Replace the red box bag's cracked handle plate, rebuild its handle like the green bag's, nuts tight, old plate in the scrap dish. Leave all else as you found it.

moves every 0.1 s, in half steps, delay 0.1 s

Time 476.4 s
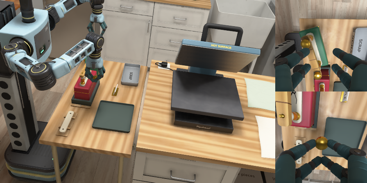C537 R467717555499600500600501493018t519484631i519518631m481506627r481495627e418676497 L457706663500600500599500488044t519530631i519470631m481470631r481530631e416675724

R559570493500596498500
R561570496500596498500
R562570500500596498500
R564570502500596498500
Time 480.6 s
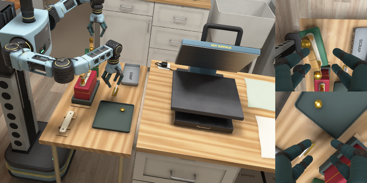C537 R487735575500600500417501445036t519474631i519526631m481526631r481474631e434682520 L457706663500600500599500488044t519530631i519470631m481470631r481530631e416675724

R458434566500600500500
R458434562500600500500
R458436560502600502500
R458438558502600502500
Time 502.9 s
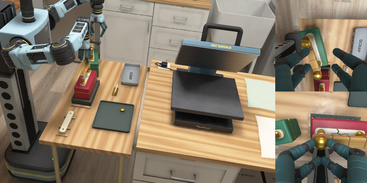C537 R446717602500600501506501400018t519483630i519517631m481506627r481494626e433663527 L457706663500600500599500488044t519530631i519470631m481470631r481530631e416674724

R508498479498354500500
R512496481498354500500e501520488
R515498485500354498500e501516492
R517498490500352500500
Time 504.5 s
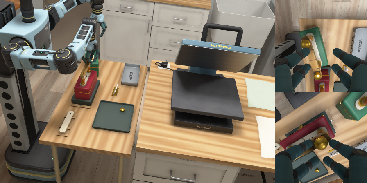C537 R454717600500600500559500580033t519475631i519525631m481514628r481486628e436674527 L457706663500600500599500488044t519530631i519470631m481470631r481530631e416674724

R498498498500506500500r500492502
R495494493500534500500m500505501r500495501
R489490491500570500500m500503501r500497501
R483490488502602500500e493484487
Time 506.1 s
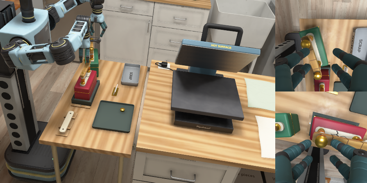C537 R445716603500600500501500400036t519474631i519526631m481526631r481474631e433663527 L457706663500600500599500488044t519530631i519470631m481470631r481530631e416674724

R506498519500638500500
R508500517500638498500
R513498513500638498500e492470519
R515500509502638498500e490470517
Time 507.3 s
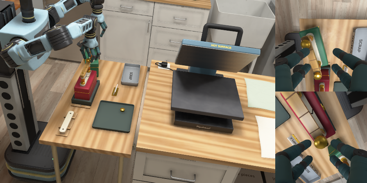C537 R453717606500600500422500563036t519474631i519526631m481526631r481474631e429650534 L457706663500600500599500488044t519530631i519470631m481470631r481530631e416674724

hold
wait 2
Rt500505500i500494500m500494500r500506500
Rt500511500i500488500m500488500r500512500
Rt500511500
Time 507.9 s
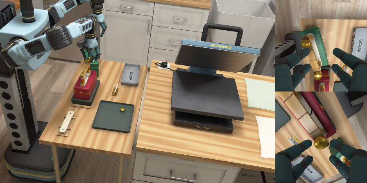C537 R453717606501600500424500565031t519476631i519524631m481523631r481477631e429650534 L457706663500600500599500488044t519530631i519470631m481470631r481530631e416674724

Rt500504499i500494498m500494498r500506498
Rt500507497i500488495m500489495r500511495
Rt500512495i500480491m500483492r500517492
R496498498500494500500t500513495i500479491m500484493r500516493
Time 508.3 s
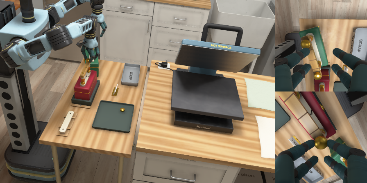C537 R453717606500600500424500565020t519481631i519518631m481514629r481486629e429650534 L457706663500600500599500488044t519530631i519470631m481470631r481530631e416674724

R492498499500464500500t500515495i500478491m500488495r500512495
R488498503500428500500
R482498504500396500500
R478498502500376500500
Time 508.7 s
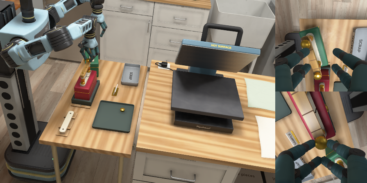C537 R452717607500600500410500543018t519483630i519517631m481506627r481494627e430651534 L457706663500600500599500488044t519530631i519470631m481470631r481530631e416674724

R476498498500368500500
R474498494500364500500
R475498490500364500500
R477498486498362500500e507522487
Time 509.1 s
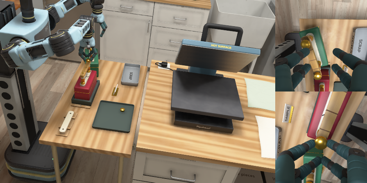C537 R449717607500600501406500466018t519483631i519517631m481506627r481494627e432656532 L457706663500600500599500488044t519530631i519470631m481470631r481530631e416674724

R482498482498362500500e505520484
R484498480500362500500
R488498479500364500500
R494498477500364500500
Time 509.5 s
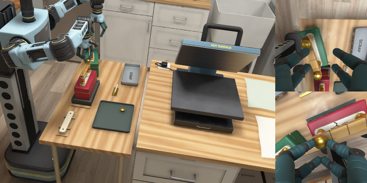C537 R446717604500600500462500408018t519483631i519517631m481506627r481494627e433660529 L457706663500600500599500488044t519530631i519470631m481470631r481530631e416674724

R498498476500364500500
R502498476500362500500
R506496478500362500500
R510498481500362498500e501520488
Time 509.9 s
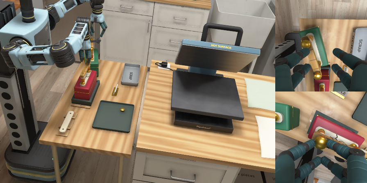C537 R446717601500600500542500409018t519483631i519517631m481506627r481494627e433665525 L457706663500600500599500488044t519530631i519470631m481470631r481530631e416674724

R514498483500364498500
R515498487500364498500
R517496492500362500500
R518498496500362500500
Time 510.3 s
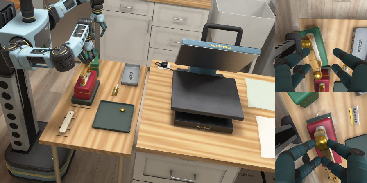C537 R449717598500600500595500469018t519483631i519517631m481506627r481494627e434669523 L457706663500600500599500488044t519530631i519470631m481470631r481530631e416674724

R518498500500362500500
R518498506500364498500
R515496507500372498500
R511496509500388500500t500511496i500482493m500493497r500507497
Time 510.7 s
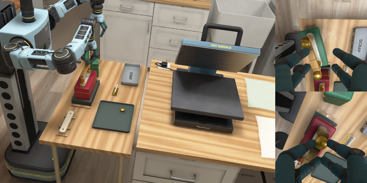C537 R453717598500600500588500548018t519483631i519517631m481506627r481494627e435673524 L457706663500600500599500488044t519530631i519470631m481470631r481530631e416674724

R505498507500424500500t500504499i500494498m500497499r500503499
Rt500499500i500501500m500501500r500499500
R498498500t500497500i500503500m500503500r500497500
Rt500495500i500505500m500505500r500495500
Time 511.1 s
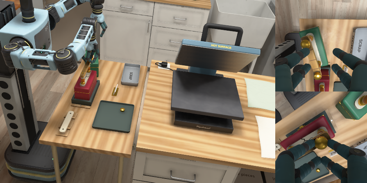C537 R454717600500600500560500580021t519482631i519519631m481507627r481493627e436674526 L457706663500600500599500488044t519530631i519470631m481470631r481530631e416674724

Rt500491500i500508500m500514502r500487502
Rt500494500i500506500m500515503r500485503
Ri500503500m500513503r500487503
Rm500508502r500492502
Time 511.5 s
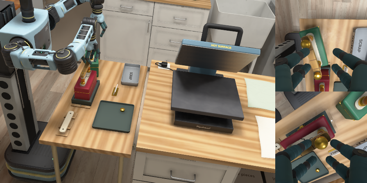C537 R454717600500600500560500580036t519474631i519526631m481519629r481481629e436674526 L457706663500600500599500488044t519530631i519470631m481470631r481530631e416674724

Rr500495501
R496498498500504500500m500503501
R495494493500534500500e496488496
R489490491500570500500
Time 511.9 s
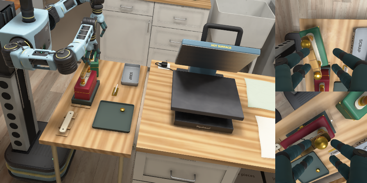C537 R454717600500600500561500579036t519474631i519526631m481525631r481475631e436674526 L457706663500600500599500488044t519530631i519470631m481470631r481530631e416674724

R485492489500604500500
R479494488500622500500
R477498492500632500500
R476498496500636500500
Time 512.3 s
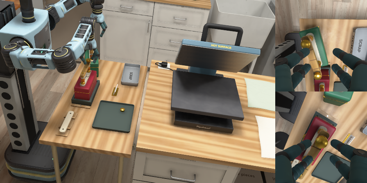C537 R451716598500600500596500529036t519474631i519526631m481526631r481474631e435672525 L457706663500600500599500488044t519530631i519470631m481470631r481530631e416674724

R476498500500638500500e492476495
R478500504500638500500
R479498510500638500500
R481498512500638500500
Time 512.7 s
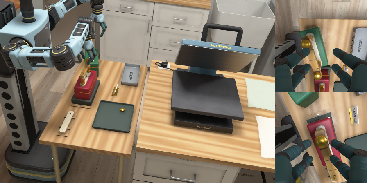C537 R448716598500600500586500449036t519474631i519526631m481526631r481474631e434668524 L457706663500600500599500488044t519530631i519470631m481470631r481530631e416675724

R484498517500638500500
R488500517500636500500
R494500520500636498500e496470518
R498498520500638498500e496468520
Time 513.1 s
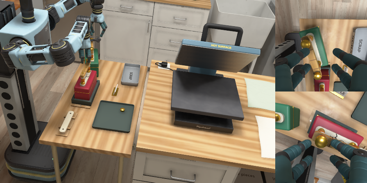C537 R446716602500600500521500402036t519474631i519526631m481526631r481474631e433664526 L457706663500600500599500488044t519530631i519470631m481470631r481530631e416675724

R502498520500638498500e496470522
R504498518502638500500e494472520
R509500515502638500500
R513500511502638500500
